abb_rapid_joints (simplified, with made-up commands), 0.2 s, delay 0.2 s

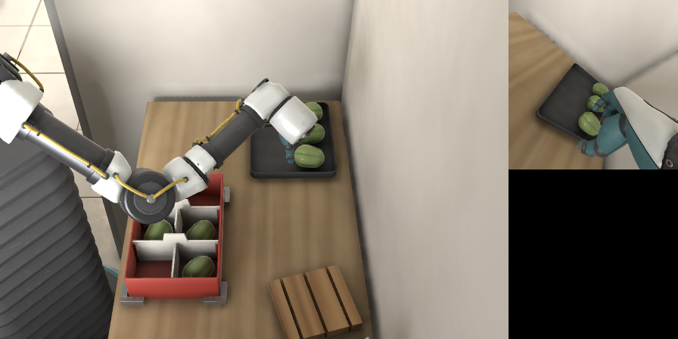R joints 23 44 83 69 -76 -47, 516 -443 116, 10 -1 -99, 75 65 7, 40, tips 15 9 124, 15 84 125, 6 43 74, -10 40 66, -21 39 60. Torso joints 426. Base. Camera -263 -1060 1140, 49 46 -74, 68 -73 0
MoveAbsJ [22.9,44.3,83.0,68.7,-75.6,-46.6], v10, fine, tool0;
g_MoveTo 39.8;
Set_thumb [14.7,9.0,124.4];
Set_index [14.8,84.3,125.5];
Set_middle [6.4,43.2,73.8];
Set_ring [-10.0,40.2,66.0];
Set_little [-21.4,38.8,59.7];
Set_torso [426.2];
Set_base [0.0,0.0,0.0];

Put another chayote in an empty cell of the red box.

MoveAbsJ [22.7,44.5,83.3,68.9,-75.5,-46.5], v400, fine, tool0;
Set_index [14.7,84.5,125.5];
Set_middle [6.4,43.2,73.9];
Set_ring [-10.0,40.2,66.2];
Set_little [-20.6,38.9,59.2];
Set_base [15.2,1.4,10.8];
